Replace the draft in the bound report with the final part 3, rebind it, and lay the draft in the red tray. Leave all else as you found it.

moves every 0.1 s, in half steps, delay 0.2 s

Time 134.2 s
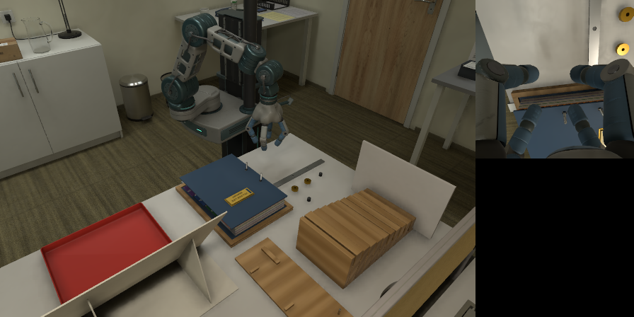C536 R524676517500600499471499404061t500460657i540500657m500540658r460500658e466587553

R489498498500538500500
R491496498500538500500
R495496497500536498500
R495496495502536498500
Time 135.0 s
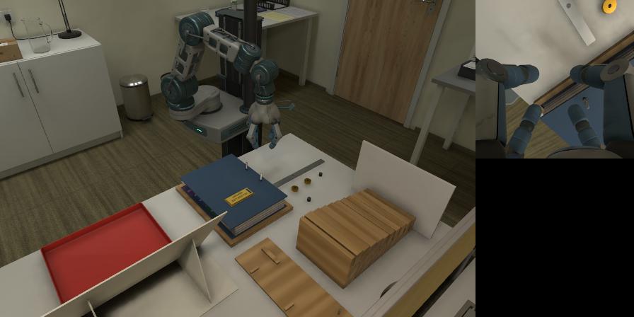C536 R521675515502600500426502433061t500460657i540500657m500540658r460500658e464586553

R500498492499536494500
R500498492499532496500
R501498494499528496500
R501498496498520498500
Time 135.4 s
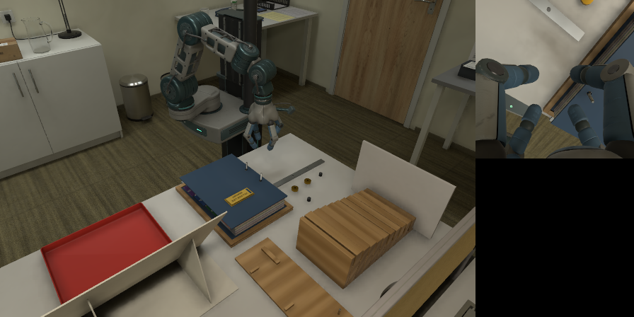C536 R522674513505600498411504455061t500460657i540500657m500540658r460500658e462586554

R500498498498512498500
hold
R500500500500502500500
hold
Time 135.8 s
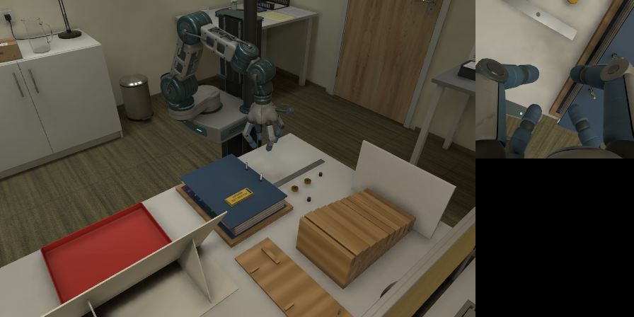C536 R522674512507600496406505467061t500460657i540500657m500540658r460500658e462585554

hold
hold
B502500497
B507500489
B515500477
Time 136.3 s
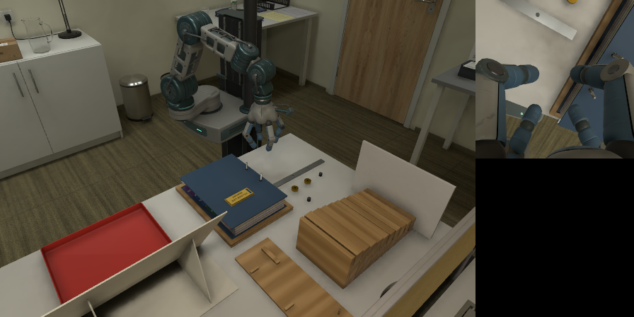C536 R522674512506600496405505468061t500460657i540500657m500540658r460500658e462585554

B523499464
R496500499 B530499453
R496500499 B537498444
B542498436
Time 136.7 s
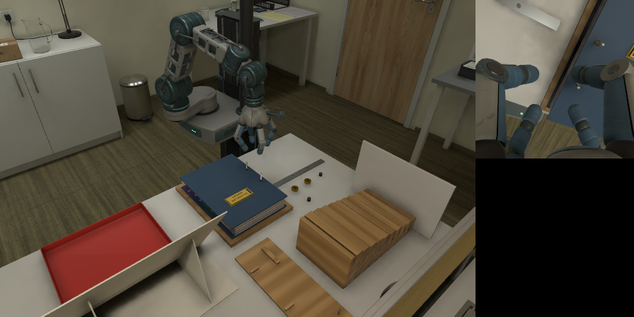C536 R511674505506600496404505474061t500460657i540500657m500540658r460500658e454585551

B546497430
R498500500 B549497426
B551496424
B552496423
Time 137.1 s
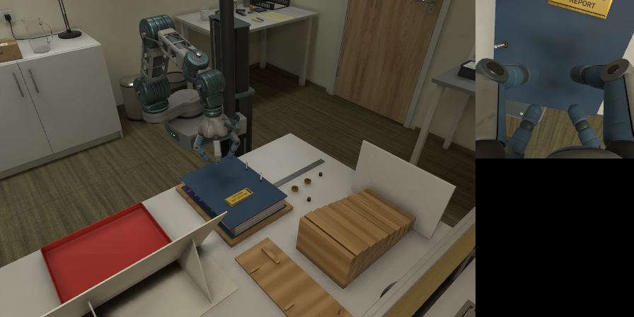C536 R475674489505600495400505492061t500460657i540500657m500540658r460500658e428585544

B551496425
B549497429
B545497434
B540497440
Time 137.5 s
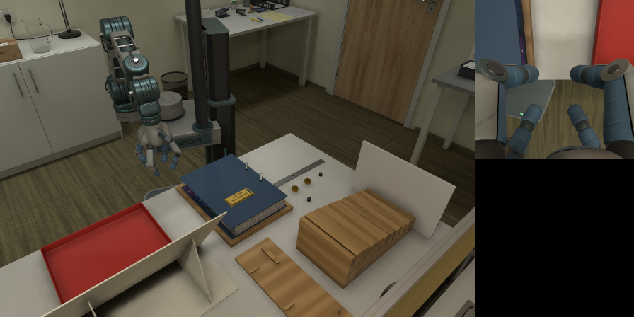C536 R427674478504600494401505516061t500460657i540500657m500540658r460500658e394585543

B534498449
B528498461
R504500499 B520499472
B512499483
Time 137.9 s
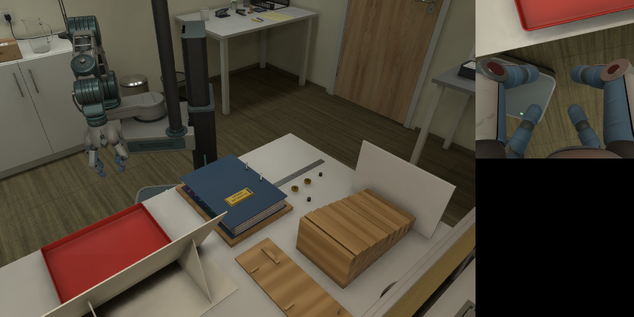C536 R388674478503600493406505534061t500460657i540500657m500540658r460500658e368585548

R506498499 B505499494
B504499502
B508499510
B514500519
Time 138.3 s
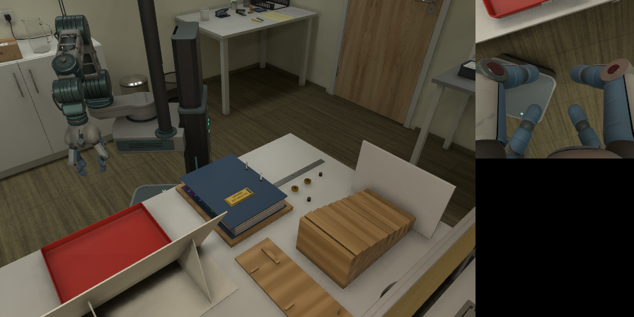C536 R376674479503600493408505539061t500460657i540500657m500540658r460500658e360585550

B519500528
R502500500 B524500535
B529501542
B534501550
